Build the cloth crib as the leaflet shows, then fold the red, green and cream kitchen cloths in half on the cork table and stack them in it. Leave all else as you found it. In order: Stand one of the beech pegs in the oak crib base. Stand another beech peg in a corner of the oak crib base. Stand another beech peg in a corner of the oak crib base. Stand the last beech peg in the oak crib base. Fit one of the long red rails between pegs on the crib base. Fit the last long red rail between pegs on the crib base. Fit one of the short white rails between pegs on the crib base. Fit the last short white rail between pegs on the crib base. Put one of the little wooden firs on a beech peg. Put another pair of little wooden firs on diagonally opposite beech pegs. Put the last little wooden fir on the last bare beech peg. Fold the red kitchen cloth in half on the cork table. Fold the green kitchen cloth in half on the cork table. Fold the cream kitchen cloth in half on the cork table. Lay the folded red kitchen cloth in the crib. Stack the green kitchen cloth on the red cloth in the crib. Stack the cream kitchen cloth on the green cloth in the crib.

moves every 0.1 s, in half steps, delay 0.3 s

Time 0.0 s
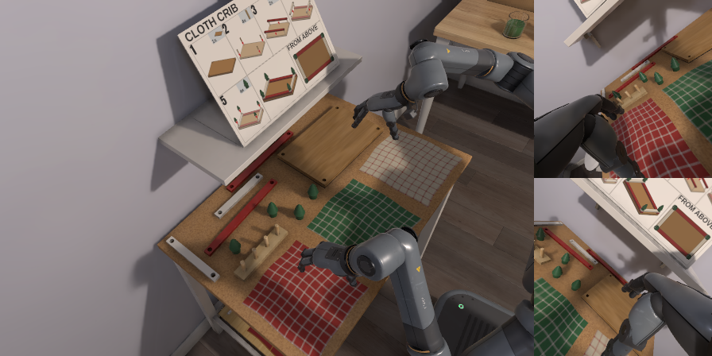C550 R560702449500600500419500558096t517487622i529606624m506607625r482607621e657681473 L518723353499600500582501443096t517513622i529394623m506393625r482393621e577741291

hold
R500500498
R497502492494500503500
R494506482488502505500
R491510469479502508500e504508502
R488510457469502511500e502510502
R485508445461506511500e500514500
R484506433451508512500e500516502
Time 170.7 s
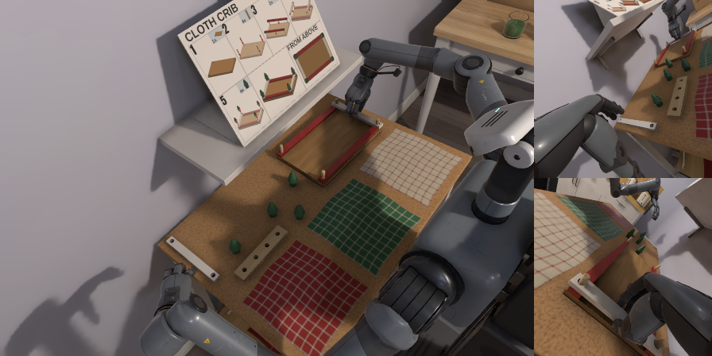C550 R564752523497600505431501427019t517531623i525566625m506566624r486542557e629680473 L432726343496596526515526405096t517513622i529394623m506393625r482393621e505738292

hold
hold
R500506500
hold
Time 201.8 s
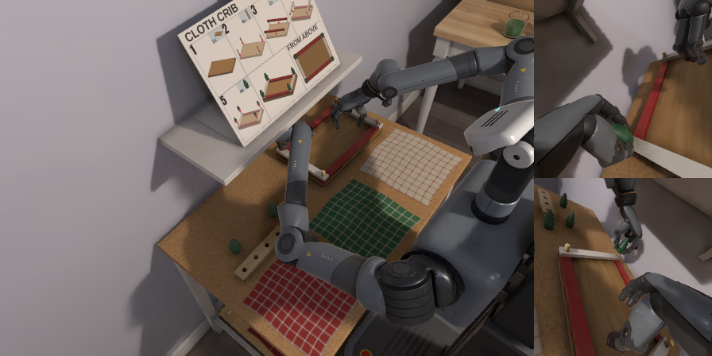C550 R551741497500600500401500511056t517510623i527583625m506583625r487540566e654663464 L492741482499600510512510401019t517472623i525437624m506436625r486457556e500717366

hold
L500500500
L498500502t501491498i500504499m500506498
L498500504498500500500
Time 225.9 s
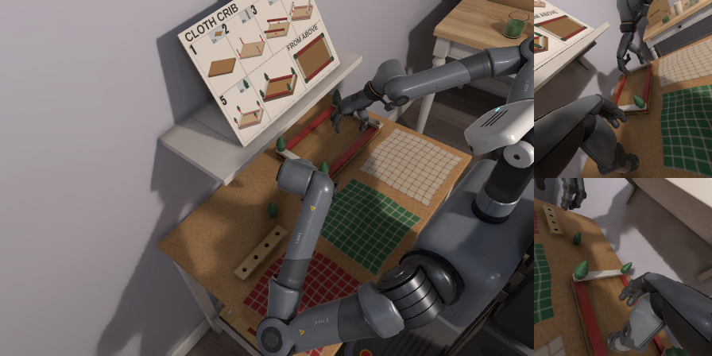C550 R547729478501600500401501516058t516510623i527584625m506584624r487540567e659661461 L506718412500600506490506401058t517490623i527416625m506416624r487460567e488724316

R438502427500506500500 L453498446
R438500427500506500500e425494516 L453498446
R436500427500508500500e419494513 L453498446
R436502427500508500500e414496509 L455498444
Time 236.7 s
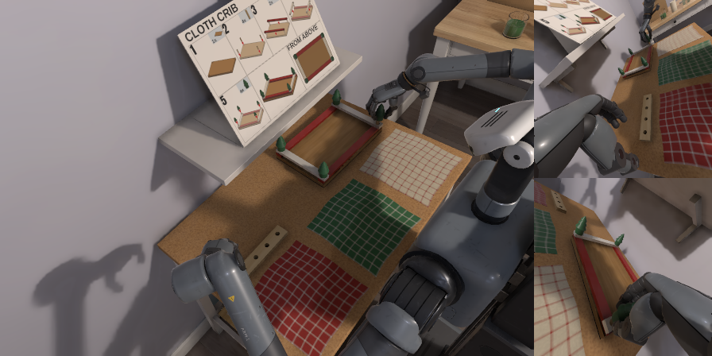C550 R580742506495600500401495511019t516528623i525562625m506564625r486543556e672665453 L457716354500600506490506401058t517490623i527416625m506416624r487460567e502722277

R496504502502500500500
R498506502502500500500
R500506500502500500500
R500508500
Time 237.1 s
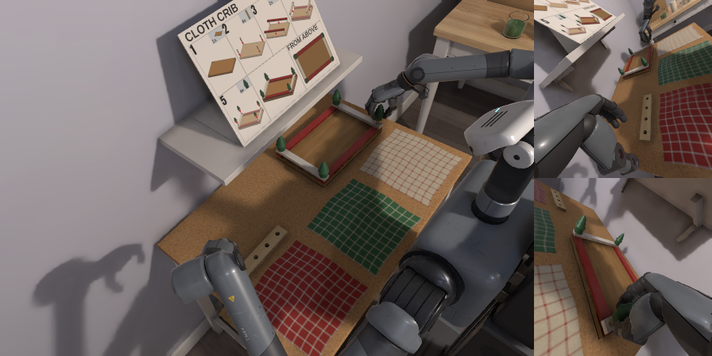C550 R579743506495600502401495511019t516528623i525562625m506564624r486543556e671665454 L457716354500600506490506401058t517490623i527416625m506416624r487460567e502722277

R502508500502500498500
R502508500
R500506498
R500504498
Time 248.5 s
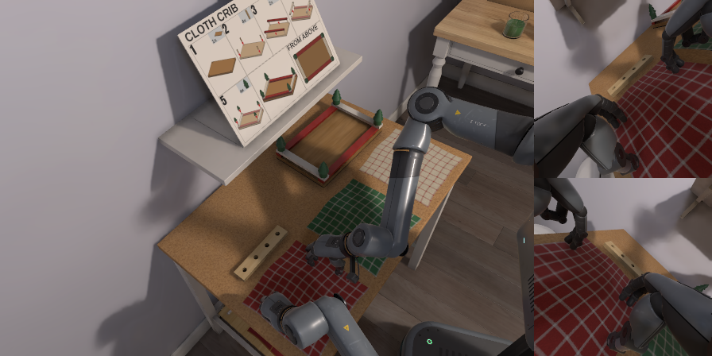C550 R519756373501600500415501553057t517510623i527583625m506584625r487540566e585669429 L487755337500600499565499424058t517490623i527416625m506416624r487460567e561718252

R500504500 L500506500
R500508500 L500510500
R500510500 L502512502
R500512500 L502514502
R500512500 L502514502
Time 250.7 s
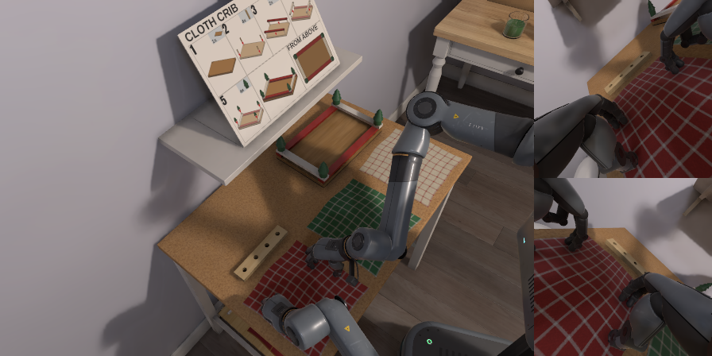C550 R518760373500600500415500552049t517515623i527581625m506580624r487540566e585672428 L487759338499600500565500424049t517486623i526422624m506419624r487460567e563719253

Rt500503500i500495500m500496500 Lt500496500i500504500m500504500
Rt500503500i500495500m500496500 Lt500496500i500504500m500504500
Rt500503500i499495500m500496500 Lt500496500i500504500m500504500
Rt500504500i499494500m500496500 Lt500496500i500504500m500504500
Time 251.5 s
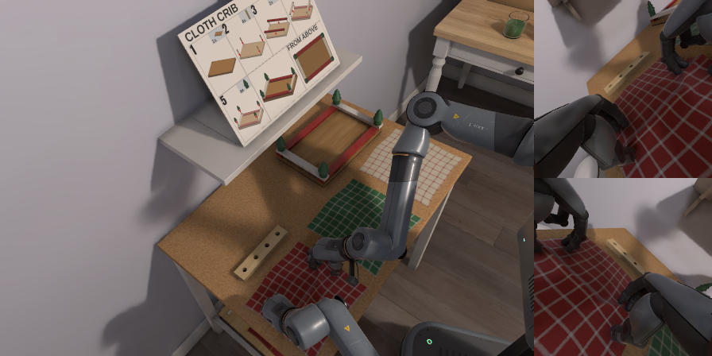C550 R518760373500600500415500552035t517521623i526575625m506571624r487540566e585672428 L487759338500600500565500424035t517479624i526427625m506426624r487460567e563719253

Rt500504500i500495500m500496500 Lt500495500i499506500m500504501
Rt500504500i500496500m500496500 Lt500496500i499507500m500505500
Rt500504500i500496500m500496500 Lt500495500i499507500m500506500
Rt500504500i500495500m500496500 Lt500495500i499508499m500506500
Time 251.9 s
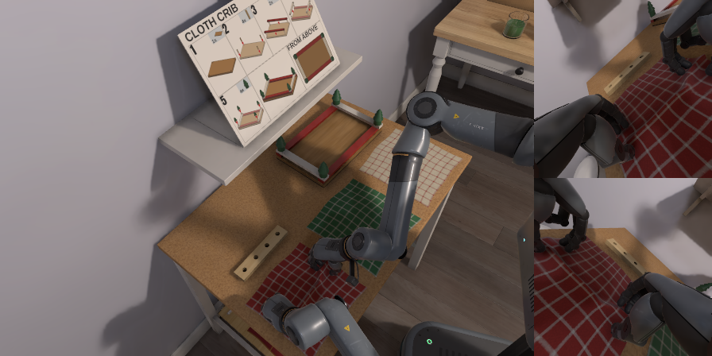C550 R518760372501600499415501552025t517525624i525568624m506566624r487540566e585672428 L487759338500600500565500424026t517474624i526430625m506432625r487460567e563719253

Rt500505500i499495500m500495500 Lt500495500m500506500
Rt500505500i499494500m500495500 Lt500495500i500503499m500506500
Rt500505500i499493500m500495500 Lt500495500m500506500
Rt500505500i499493499m500495500 Lt500495500m500506500
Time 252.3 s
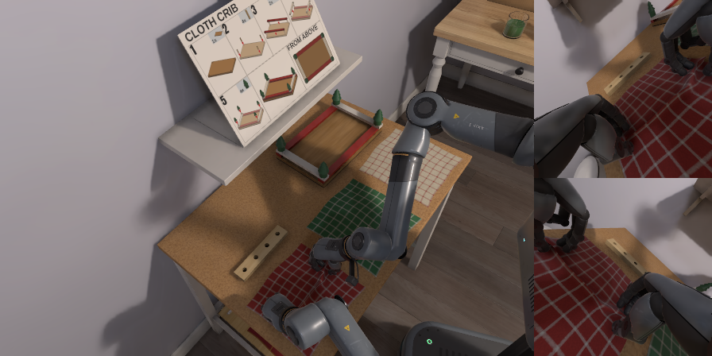C550 R518760372500600499415501552019t517529624i525566625m506562624r487540566e585672428 L487758338500600500565500424016t517469624i525435626m506437625r487460567e563719253

Rt500505500i499492499m500495500 Lt500494499m500500499
Rt500505500i499492499m500495500 Lt500494499m500499499
Rt500505500i499493500m500495500 Lt500494499
Rt500506499i499492499m500494499 Lt500495500
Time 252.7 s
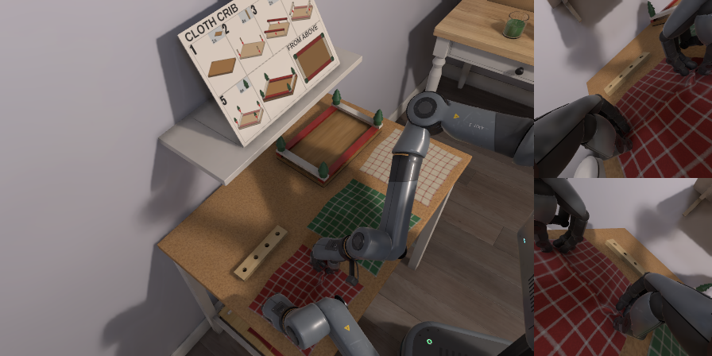C550 R518760372500600499415500552006t517535624i525560625m506555625r487540566e585672428 L487758338500600500565500424006t517464624i525438625m506443625r487460567e562719253

Rt500508499i499491498 Lt500495500
Rt501507498i500494498m500497498 Lt500497499i500502500m500502500
Rt501512497i499493498m500494497r500500499 Lt500493497i500505499m500505498r500500498
Rt502515495i499492497m500492496r500500497 Lt501490496i499507498m500507497r500500497
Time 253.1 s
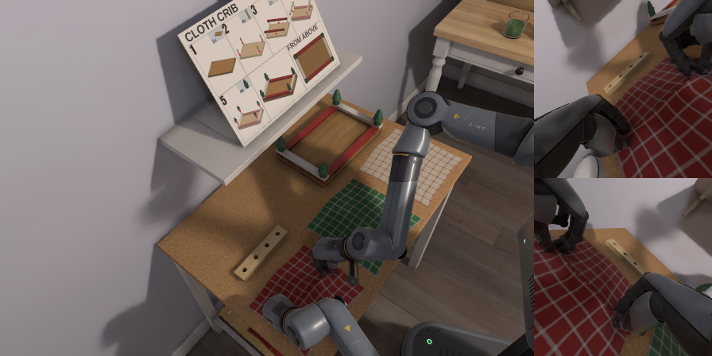C550 R518759372500600500415500552001t516536625i524554626m506552626r487540566e585672428 L487759338500600500565500424004t517460624i525438625m506441625r487460567e563719253

Lm500506498
Rr500500497 Lr500500497
Rr500500497 Lr500500497
Rr500500497 Lr500500497
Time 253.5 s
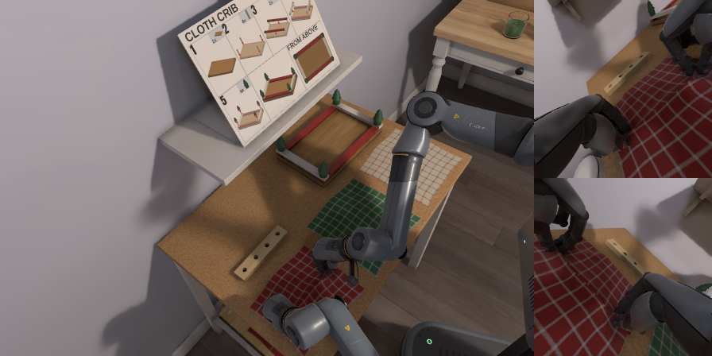C550 R518759372500600500415501552000t516537625i524553626m506552626r487540565e585672428 L487759338500600500565500424001t517459624i525440624m506442624r487460564e563719253

Rt502521493i499489496m500489495r500500497 L500506498t501485494i499508498m500508497r500500497
R502502500t503526490i499486495m500487493r500500497 L500502498t502480492i499510497m500510496
R504498500 L500498496r500499497
R504494500r500501498 L502496496t502480491m500508496
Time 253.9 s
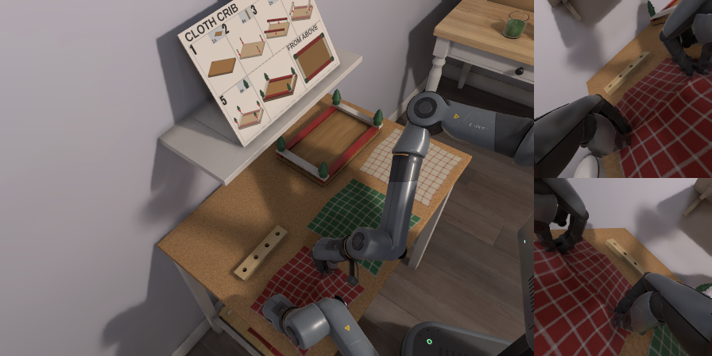C550 R518759372500600500415501552000t516537625i524553625m506552626r487540561e585672428 L487759338500600500565500424001t517458624i525440624m506443624r487460561e563719253

R502490500m500486493 L502490496i499509497
R504488500r500501499e500484502 L502484496r500499499
R506484497t504527490r500501499 L502482496
R504482498r500501499 L502484496r500499499
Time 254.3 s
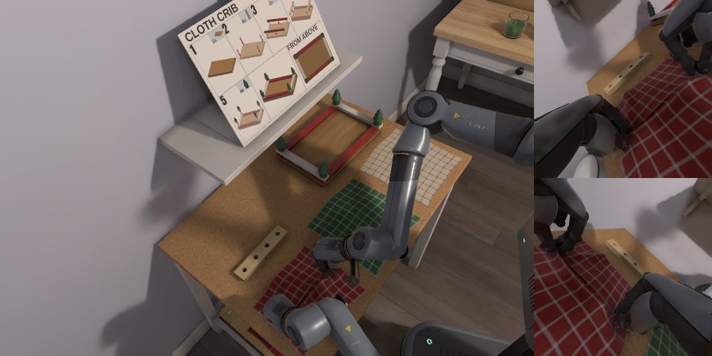C550 R519758372501600500415501552000t515537625i524550625m506553626r487541558e585671429 L488757337500600499565499424000t517457623i525441624m506445624r487459558e563719252

R504484498i499488495r500501499 L504484496
R504484498t503527489 L504484498
R504484498 L504486498
R504488498 L502488498
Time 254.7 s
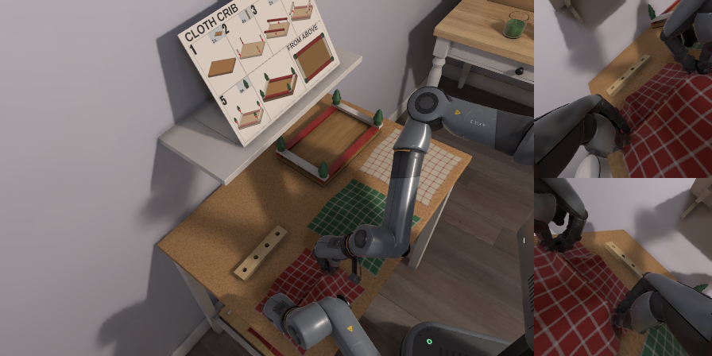C550 R520755371501600499415501552000t517537625i524550625m506548624r486542557e585669429 L488754336500600499565499424000t517457623i525441624m506445624r486458557e562718252

R502492498 L500492498
R502496500 L500496498
hold
hold
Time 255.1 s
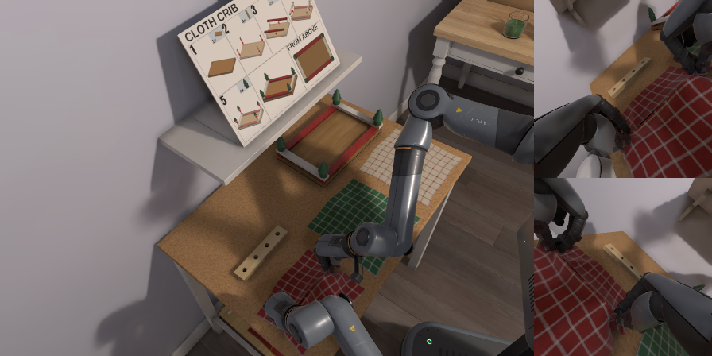C550 R520752371501600500415501552000t516540624i524550625m506544622r486543556e585667429 L489751336500600499565499424000t517457623i525441624m506445624r486457556e562717251

L500498500
R500500500
hold
hold
hold
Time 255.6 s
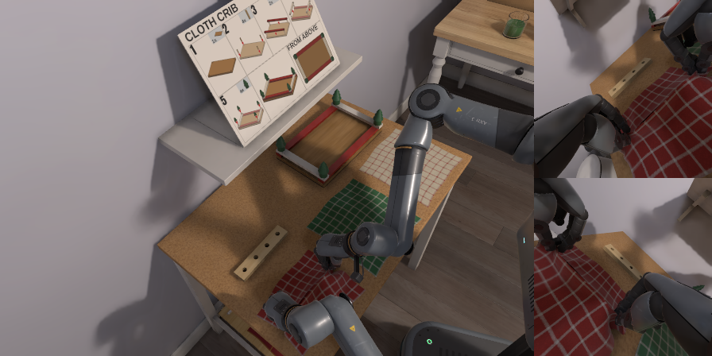C550 R520752371501600500415501552000t516540624i524550625m506544622r486543556e586667429 L489751336500600499565499424000t517457623i525441624m506445624r486457556e562717250

R502494500 L500496498
R504488500 L502490498
R504482498 L504482496
R506480497 L506478496
R508476497 L505476494
R508472495 L505474494
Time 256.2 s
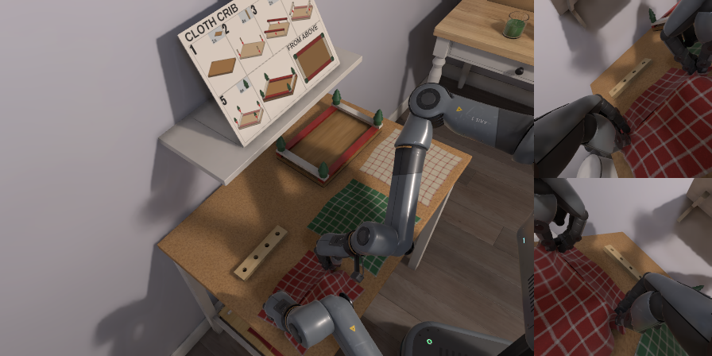C550 R521750371501600499415501552000t516540624i524550625m506544622r486543556e586666430 L489749336500600499565499424000t517457623i525441624m506445624r486457556e562717250

R508470495 L503472494
R506472496e502478502 L503470494e498494496
R506472497 L505470494
R508472495 L505472494
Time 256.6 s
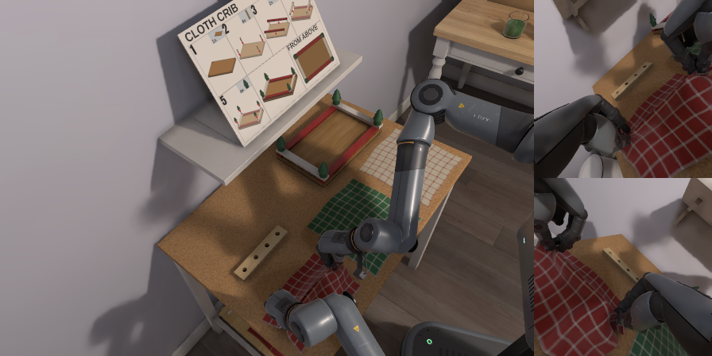C550 R522745370501600499415501552000t516540624i524550625m506544622r486543556e587663431 L491744335500600499565499424000t517457623i525441624m506445624r486457556e562716248

R508472495 L505472494
R508470495 L505470492
R508470497 L505470492
R508472497 L503472494
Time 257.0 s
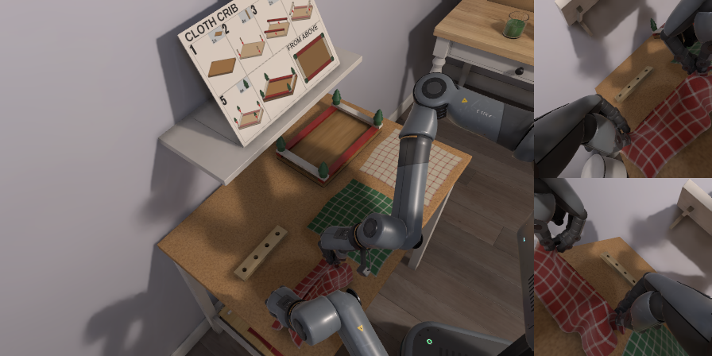C550 R523739369501600499415501552000t516540624i524550625m506544622r486543556e587660431 L492739334500600500565500424000t517457623i525441624m506445624r486457556e561715248

R508476497 L503476494
R506482497 L501480494
R504488500 L502486496
R502492500 L500492496
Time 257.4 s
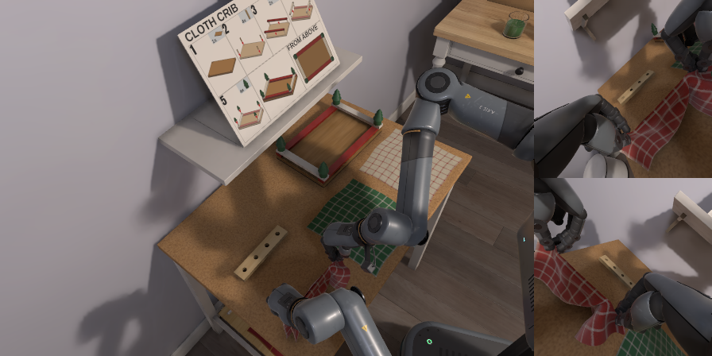C550 R524733368501600499415501553000t516540624i524550625m506544622r486543556e588657432 L493733332500600500565500424000t517457623i525441624m506445624r486457556e560713247

R502494500 L500496498
L500496498
hold
hold
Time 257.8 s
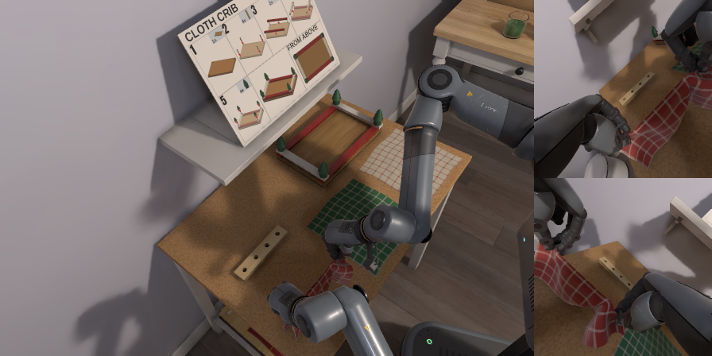C550 R525730367501600499415501553000t516540624i524550625m506544622r486543556e588656432 L494729332500600500565499424000t517457623i525441624m506445624r486457556e560712246

hold
hold
hold
L498500498
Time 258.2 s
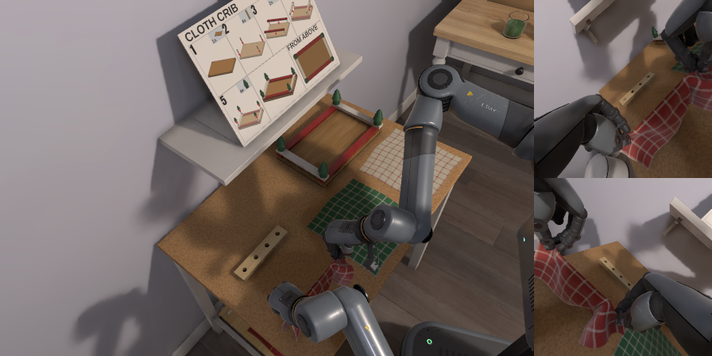C550 R525730367501600499415501552000t516540624i524550625m506544622r486543556e588656432 L494729332500600499565499424000t517457623i525441624m506445624r486457556e560712246

hold
hold
hold
hold
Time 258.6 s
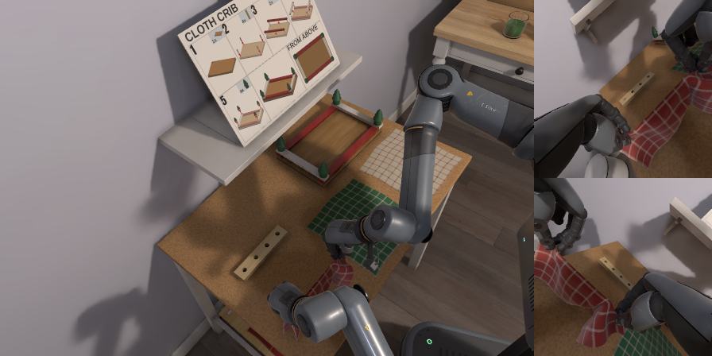C550 R525730367501600499415501552000t516540624i524550625m506544622r486543556e588656432 L494729332500600499565499424000t517457623i525441624m506445624r486457556e560712246

hold
hold
hold
hold
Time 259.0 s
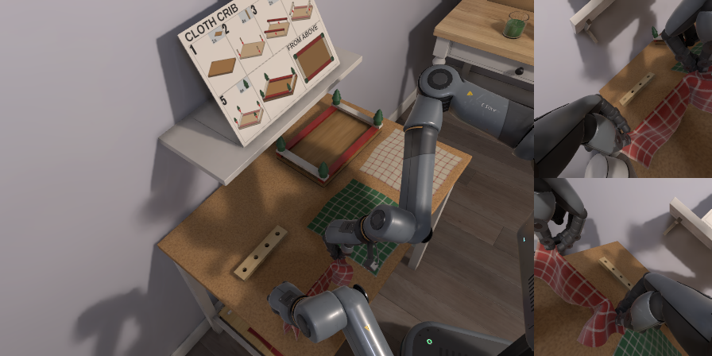C550 R525730367501600499415501553000t516540624i524550625m506544622r486543556e588656432 L494729332500600499565499424000t517457623i525441624m506445624r486457556e560712246

hold
hold
hold
hold
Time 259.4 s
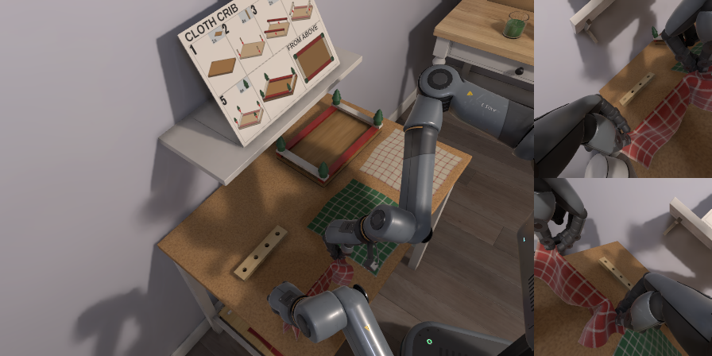C550 R525730367501600499415501553000t516540624i524550625m506544622r486543556e588656432 L494729332500600499565499424000t517457623i525441624m506445624r486457556e560712246

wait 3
R500500502502500500500
R500500502502500498500
R502500502502500498500
R502500502
R502500502502500498500 L498500498
R502500502504500498500
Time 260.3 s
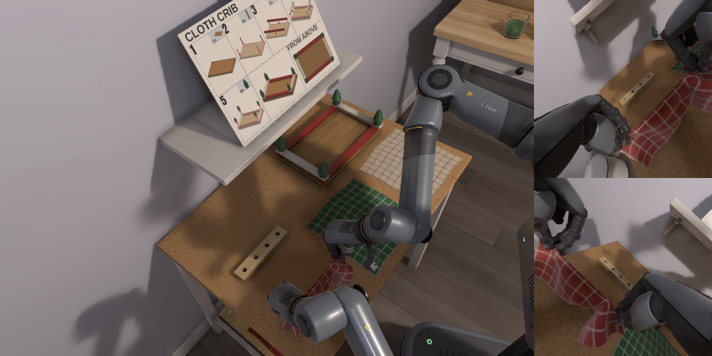C550 R525730367502600500415501553000t516540624i524550625m506544622r486543556e588656431 L494729332500600499565499424000t517457623i525441624m506445624r486457556e560712246

hold
R500502502502500498500
R500502502502500498500
hold
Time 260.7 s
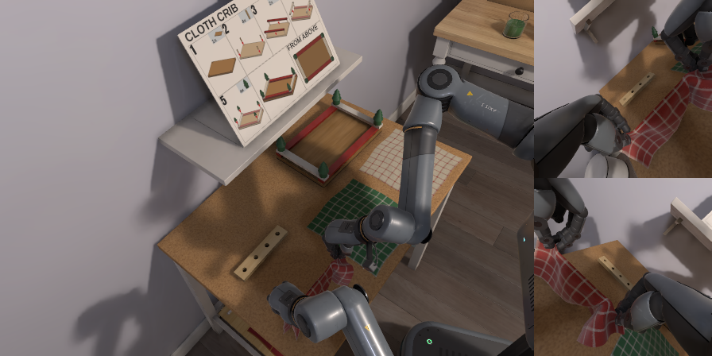C550 R525729367503600501415501553000t516540624i524550625m506544622r486543556e587655431 L494729332500600499565499424000t517457623i525441624m506445624r486457556e560712246

R502502502502500498500
R502502502504500498500
Re498492498
R502502504502500498500 L498500496
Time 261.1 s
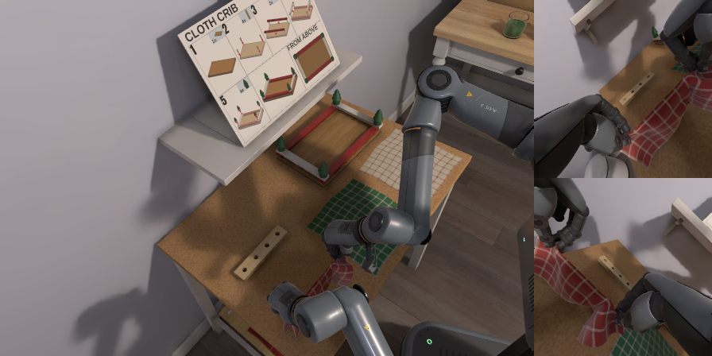C550 R525730367504600502415502553000t516540624i524550625m506544622r486543556e587655430 L494729332500600500565499424000t517457623i525441624m506445624r486457556e560712246

R502500504502500498500
R502500502504500498500
hold
R500502502502500498500 L496500496
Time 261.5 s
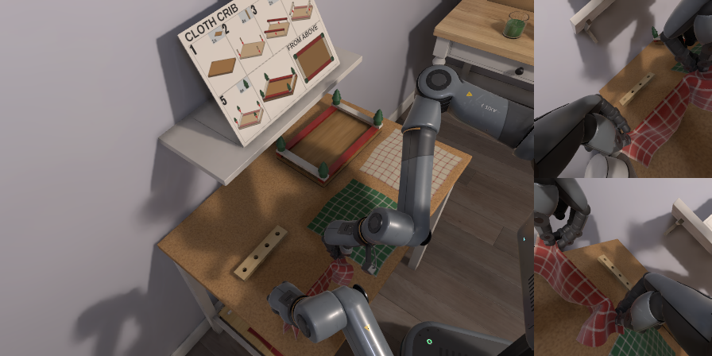C550 R525730367505600504415502553000t516540624i524550625m506545622r486543556e586654430 L494729332500600500565499424000t517457623i525441624m506445624r486457556e560712246

R502502502502500498500
R502500502502500498500
R502500504502500498500
R502502504504500498500
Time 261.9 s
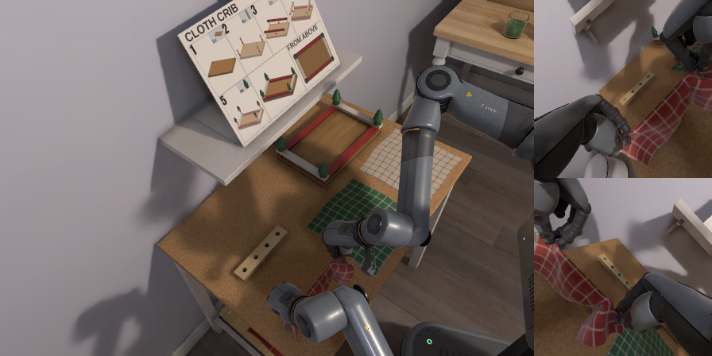C550 R525730367506600505415502553000t516540624i524550625m506545622r486543556e586654429 L494729332501600500565499424000t517457623i525441624m506445624r486457556e560712246

hold
R502502502502500498500
R502502504502500498500
R502502504504500498500
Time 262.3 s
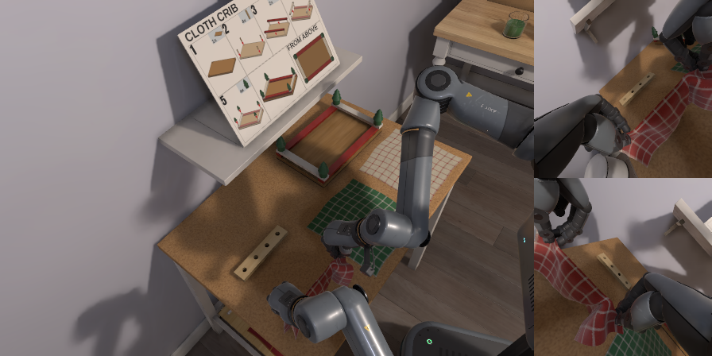C550 R525729368507600507415502553000t516540624i524551625m506545622r486543556e585654428 L494729332501600500565499424000t517457623i525441625m506445624r486457556e560712246

hold
R502502502502500498500
R502502504502498496500
L496500496
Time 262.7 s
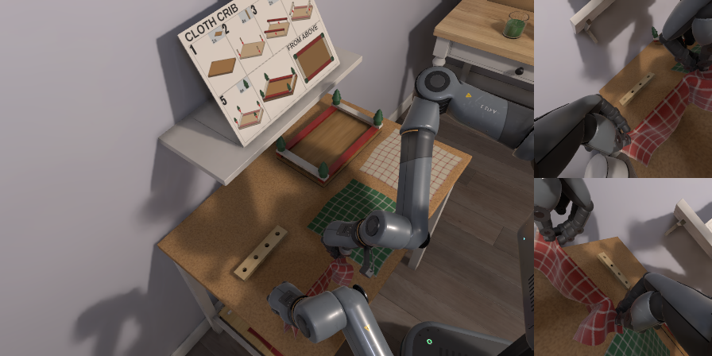C550 R525730368508599508415502553000t516540624i524551625m506545622r486543556e584654427 L494729332501600500565499424000t517457623i525441625m506445624r486457556e560712246

R502502504504500498500
hold
R504502502504500498500 L496500494
hold
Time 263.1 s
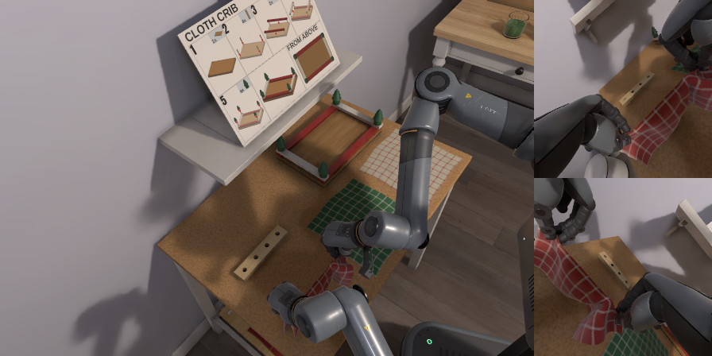C550 R525730368510599509415503552000t516540624i524551625m506545622r486543556e584654427 L494729332501600500565499424000t517457623i525441625m506445624r486457556e560712246

R502502504502500498500
R503502506502500498500
R502502504504500498500
hold
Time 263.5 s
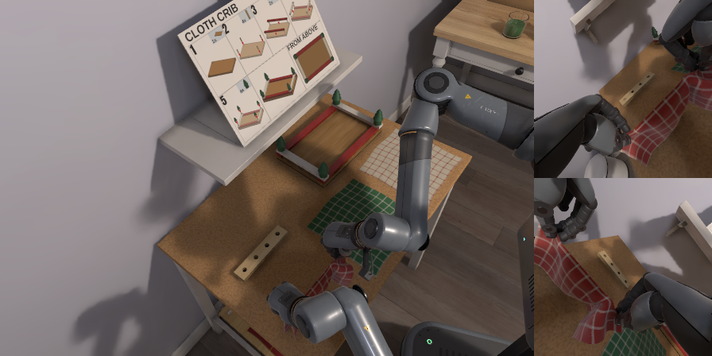C550 R526730367510599511415503553000t516540624i524551625m506545622r486543556e584654426 L493729332501600500565499424000t517457623i525441625m506445624r486457556e560712246

R502502504504500496500
Lt502480492
hold
R504502504502500498500
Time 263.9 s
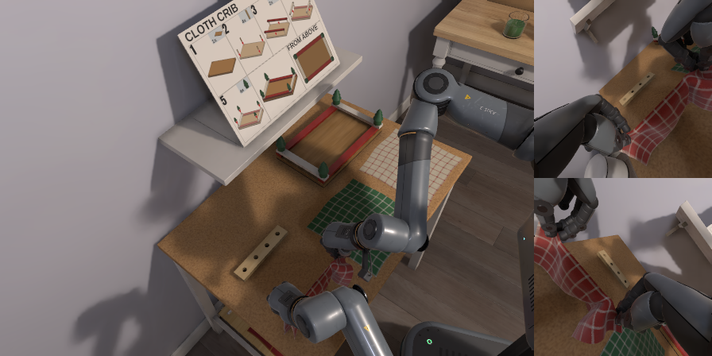C550 R525730368511599512415503553000t516540624i524551625m506545622r486543556e583654425 L493729332501600500565499424000t517457623i525441625m506445624r486457556e560712246

R504502504504500498500 Lm500509496
R502502504504500498500 L496500494
Li499511496
R502502504502500498500
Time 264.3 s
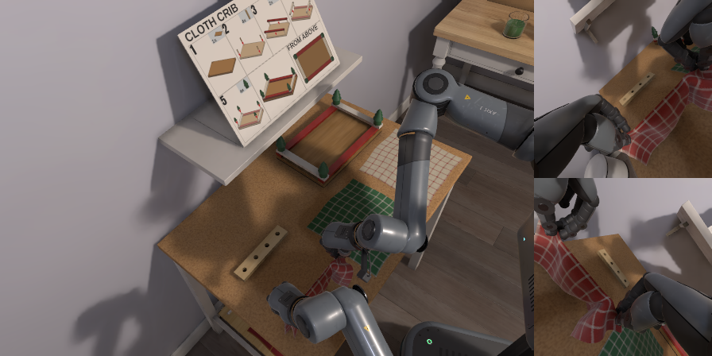C550 R526730368513598513415504553000t516541624i524551625m506545622r486543556e582653425 L494729332501600500565499424000t518457623i525440625m506444624r486457556e560712246

R504502506504500496500
hold
R504502504504500498500
hold
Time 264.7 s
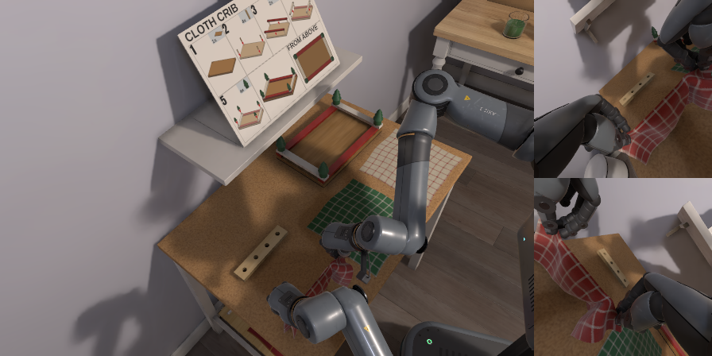C550 R525729368514598515415504553000t516541624i524551625m506545622r486543556e582653424 L494729332501600500565499424000t518457623i525440625m506445624r486457556e560712246

R504504504504500498500
R503504506 L494500495
hold
R504502506502500498500
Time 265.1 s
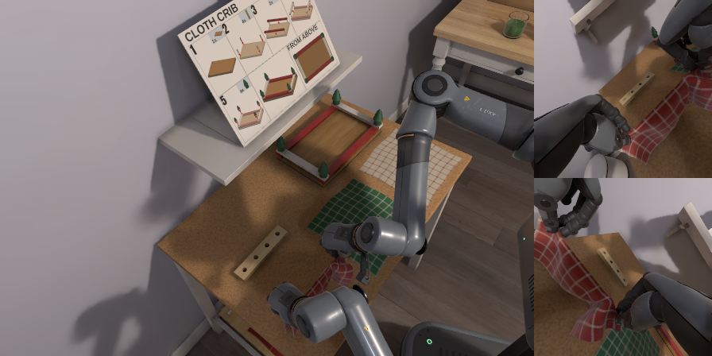C550 R526729368515598516415504553000t516541624i524551625m506545622r486543556e581653423 L494729332501600500565499424000t518457623i525440625m506445624r486457556e560712246

L496498494
hold
R502504504502500498500
hold
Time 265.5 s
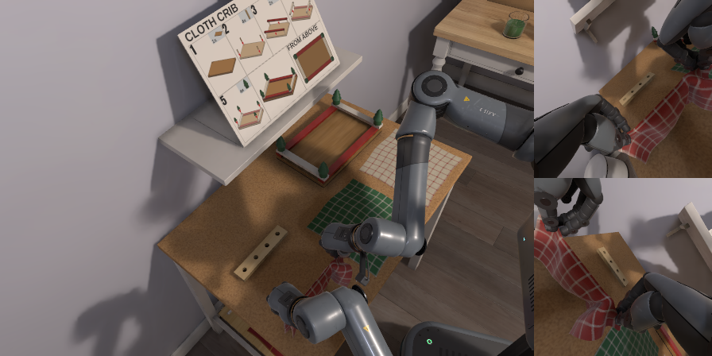C550 R526729368516597517415504553000t516541624i524551625m506545622r486543556e581653423 L493729332501600500565499424000t518457623i525440625m506444624r486457556e560712246

hold
hold
hold
R503506508 L492504497
